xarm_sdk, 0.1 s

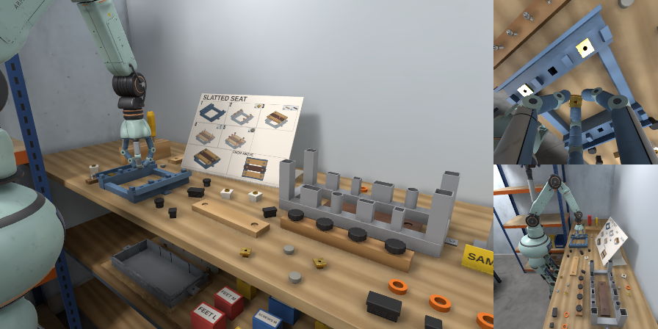R 394 133 63, -1 0 -100, 44 -90 0, 19, tips 0 -17 146, 17 9 146, -14 8 146. Base. Camera -107 -726 354, 74 60 -30, 63 -78 -2
arm.set_servo_cartesian([393.8, 132.7, 63.0, 180.0, 0.4, 26.2])
arm.set_gripper_position(115)
arm.move_thumb(0.0, -17.4, 146.0)
arm.move_index(16.8, 8.9, 146.3)
arm.move_middle(-14.1, 8.1, 145.8)
base.move(0.0, 0.0, 0.0)

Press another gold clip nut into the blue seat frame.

arm.set_servo_cartesian([388.3, 166.0, 69.9, 179.9, 0.4, 46.1])
arm.set_gripper_position(26)
arm.move_thumb(0.0, -10.0, 143.0)
arm.move_index(7.0, 2.3, 141.7)
arm.move_middle(-5.4, 3.1, 141.2)
